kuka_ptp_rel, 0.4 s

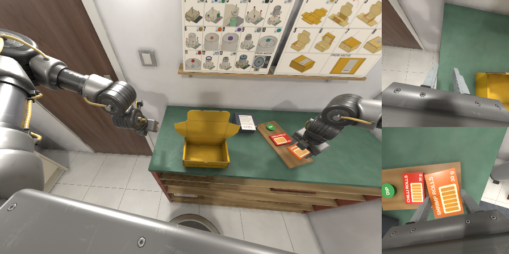R joints 101 49 -120 100 -71 -14 15, 553 -443 85, 17 -24 -96, -82 -57 0, 69. L joints 110 41 -126 134 -62 -36 -3, 506 279 138, 51 0 -86, 0 -100 1, 35. Torso joints 791. Base. Camera 143 14 624, 64 12 -76, 19 -98 0

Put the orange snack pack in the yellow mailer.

R: PTP_REL {A1 6.02, A2 -1.33, A3 0.39, A4 11.35, A5 -3.61, A6 1.51, A7 2.33}
R: GRIP(65.0)
L: PTP_REL {A1 -0.41, A2 0.04, A3 -0.02, A4 -0.31, A5 0.25, A6 -0.23, A7 -0.41}
SET_torso({t1 2.0})
